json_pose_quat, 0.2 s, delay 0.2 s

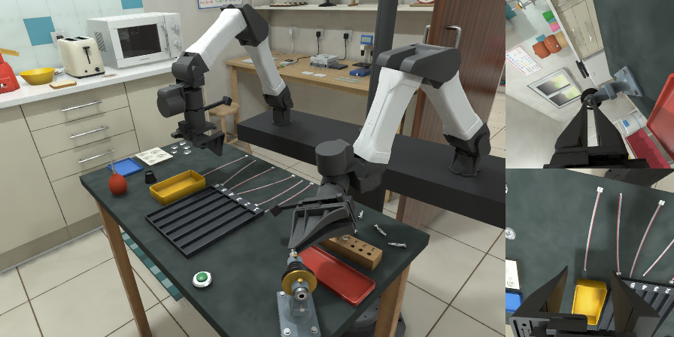R 397 -300 881, 0 -1 -100, 1 100 -1, 75. L 602 164 896, 92 37 -12, -24 27 -93, 11. Camera 978 446 1311, -62 -62 -47, -68 73 -5
{"right": {"position": [0.397, -0.300, 0.881], "rotation": [0.002, -0.006, -1.000, 0.005], "gripper": 0.075}, "left": {"position": [0.602, 0.164, 0.896], "rotation": [0.604, -0.540, 0.520, -0.270], "gripper": 0.011}}

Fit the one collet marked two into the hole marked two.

{"left": {"position": [0.598, 0.160, 0.896], "rotation": [0.603, -0.546, 0.513, -0.276], "gripper": 0.009}}
